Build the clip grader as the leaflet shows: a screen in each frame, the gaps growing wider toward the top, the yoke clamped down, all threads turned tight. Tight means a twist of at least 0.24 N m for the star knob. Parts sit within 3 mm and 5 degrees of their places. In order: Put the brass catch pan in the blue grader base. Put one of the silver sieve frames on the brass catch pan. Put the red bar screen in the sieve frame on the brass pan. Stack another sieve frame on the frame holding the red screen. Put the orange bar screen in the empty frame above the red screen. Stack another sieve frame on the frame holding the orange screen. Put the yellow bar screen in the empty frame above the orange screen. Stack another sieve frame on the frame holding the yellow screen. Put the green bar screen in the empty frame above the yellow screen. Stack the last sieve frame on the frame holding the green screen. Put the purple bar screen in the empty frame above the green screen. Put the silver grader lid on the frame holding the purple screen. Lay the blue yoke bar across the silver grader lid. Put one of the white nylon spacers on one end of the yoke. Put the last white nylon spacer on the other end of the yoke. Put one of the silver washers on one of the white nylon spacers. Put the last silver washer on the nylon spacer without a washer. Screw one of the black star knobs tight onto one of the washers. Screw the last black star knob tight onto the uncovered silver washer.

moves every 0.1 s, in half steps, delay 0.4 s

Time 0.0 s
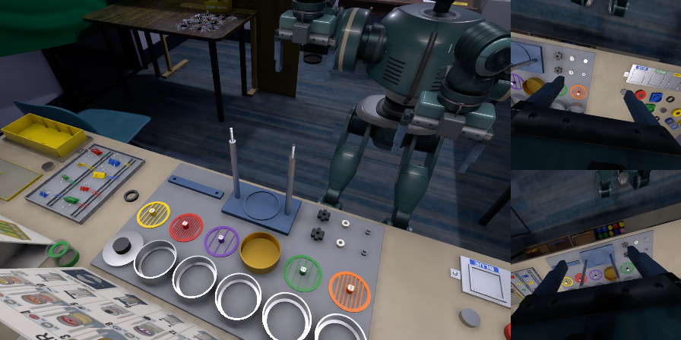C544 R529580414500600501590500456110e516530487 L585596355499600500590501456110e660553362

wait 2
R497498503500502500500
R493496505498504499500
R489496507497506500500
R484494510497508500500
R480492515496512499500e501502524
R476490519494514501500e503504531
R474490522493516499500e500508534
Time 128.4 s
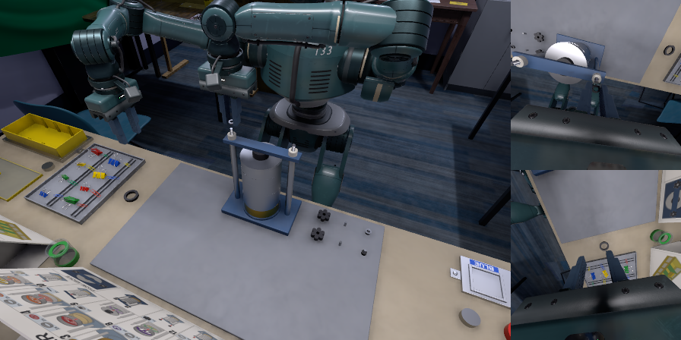C544 R424607391500600500460500408037e413560465 L486594387500600500409500541015e561541375

L500512500
L500512500
L500510500
L500512500
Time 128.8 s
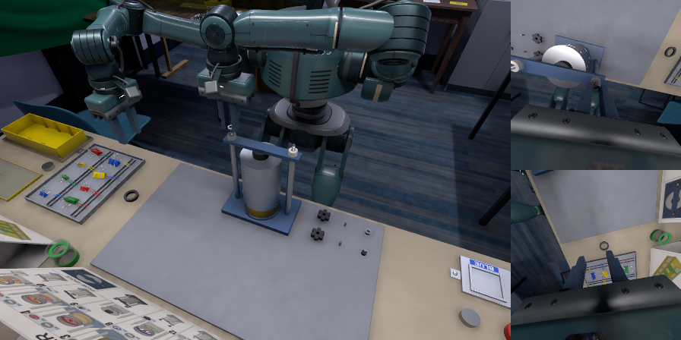C544 R424607391500600500460500408037e413560465 L486597386500600500409500541015e561542374

L500514500
L500510500
hold
hold
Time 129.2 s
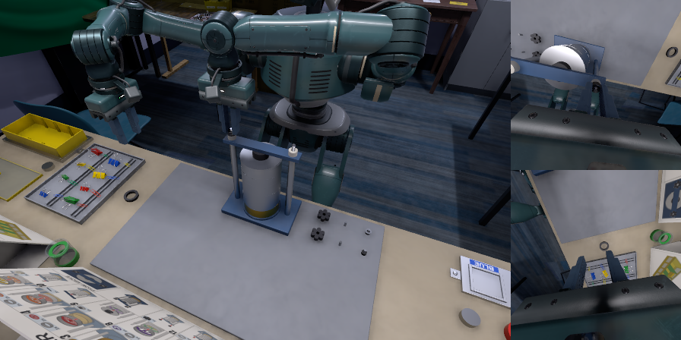C544 R424607391500600500460500408037e413560465 L486599386500600500409500541015e561543373

L500502500500500500510
L500502500500500500509
hold
hold
hold
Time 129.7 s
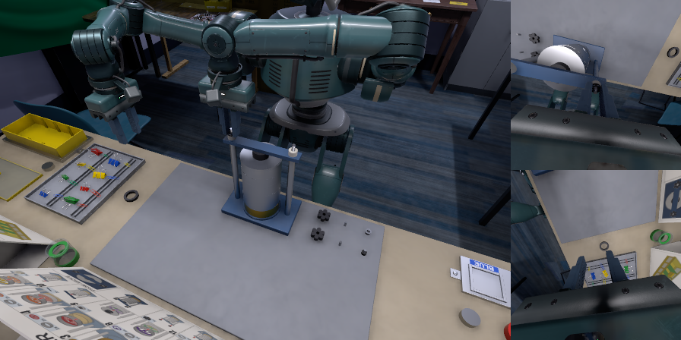C544 R424607391500600500460500408037e413560465 L486601386499600500409500541015e561544373

hold
L500484500
L504468498500500500504
L521464497
L542472496
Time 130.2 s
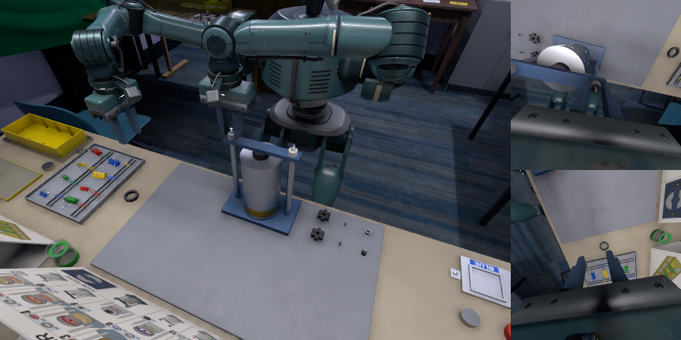C544 R424607391500600500460500408037e413560465 L486601386499600500409500541024e561544373

L569498492e567486485
L590524489
L600540486
L598540488
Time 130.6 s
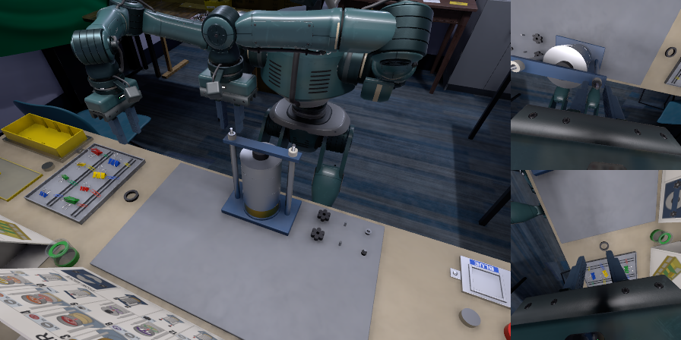C544 R424607391500600500460500408037e413560465 L487596386499600500409500541028e563542373

L598544488
L597546487
L596552481
L593556478
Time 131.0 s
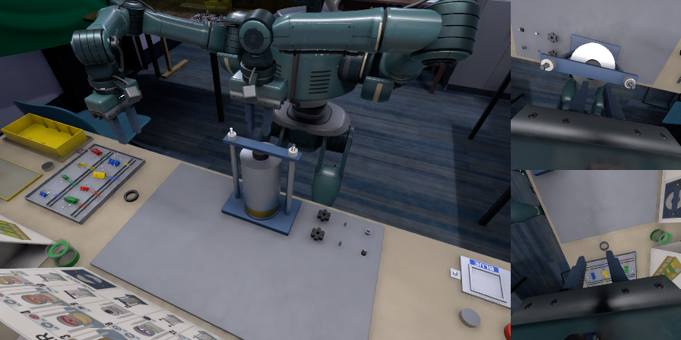C544 R424607391500600500460500408037e413560465 L505599383499600499409499541028e579541369

L586560475e584536499
L580564473
L578568471
L577572470
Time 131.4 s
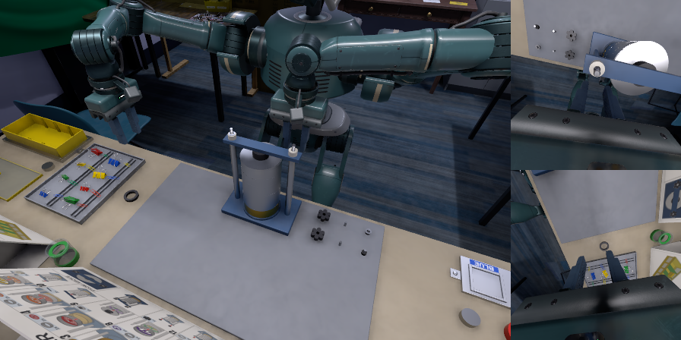C544 R424607391500600500460500408037e413560465 L526609380499600499409499541028e600547365

L576570467
L575570469
L575572469
L575572469e563546534
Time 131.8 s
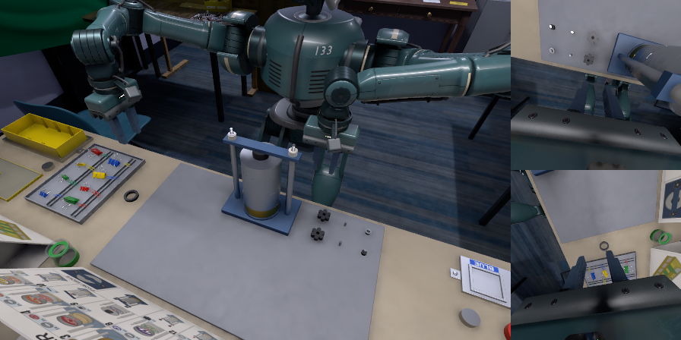C544 R424607391500600500460500408037e413560465 L543623374499600499409499541028e618556365

L572568469
L568564471e556550539
L553548477e541542532
L536532485
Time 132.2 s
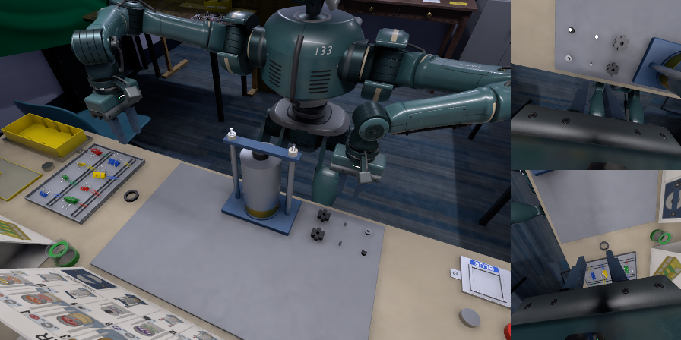C544 R424607391500600500460500408037e413560465 L559638367499600499409500540028e634568370

L516514493
hold
hold
hold
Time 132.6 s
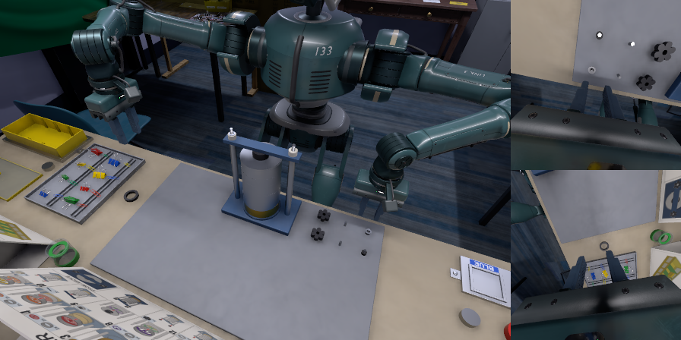C544 R424607391500600500460500408037e413560465 L572650361500600499409500540028e645578378

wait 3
L496508492
L492518485500500500496
L490528481
L490534484
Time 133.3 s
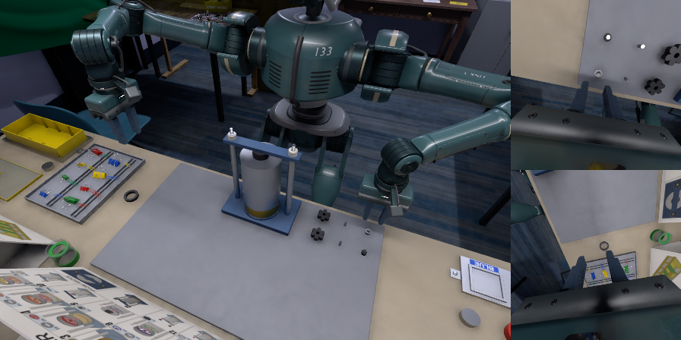C544 R424607391500600500460500408037e413560465 L576653360500600499409500541028e646579379

L493530489
L498520496
L500510500
hold
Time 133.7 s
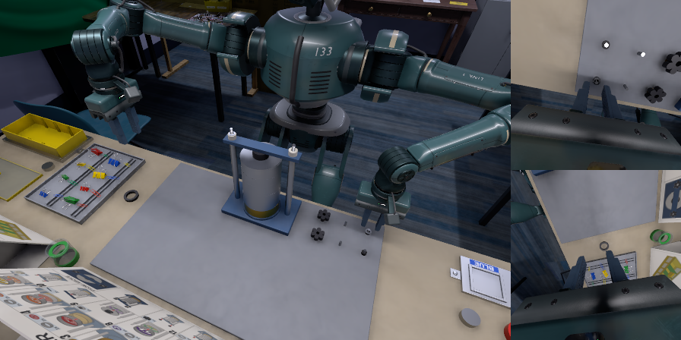C544 R424607391500600500460500408037e413560465 L574657357500600499409500540024e644579376

hold
L500500500500500500476
hold
hold
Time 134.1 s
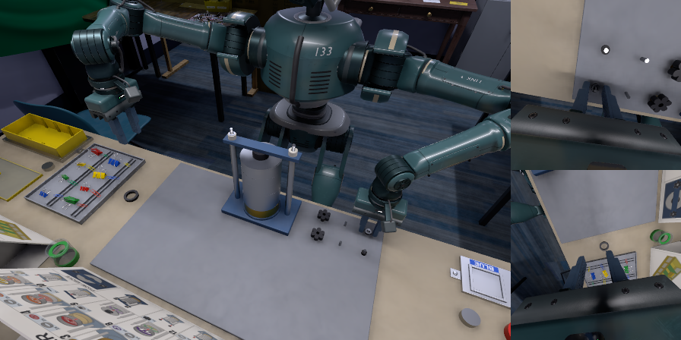C544 R424607391500600500460500408037e413560465 L573661356500600499409500540024e642580374

hold
hold
hold
L500482500
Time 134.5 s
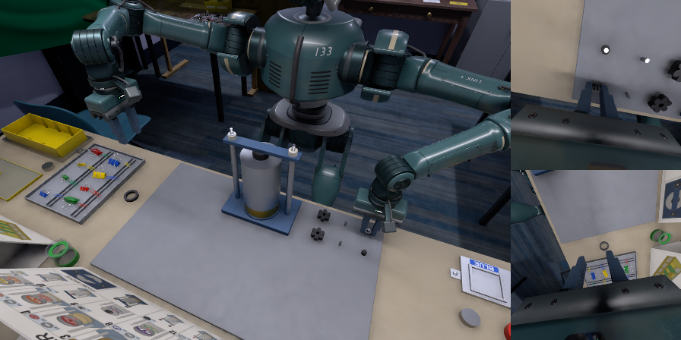C544 R424607391500600500460500408037e413560465 L573661356500600499409500540015e642580374

L500460500
L500428500
L498406499
L491392498e504468508
L483392496e491460498
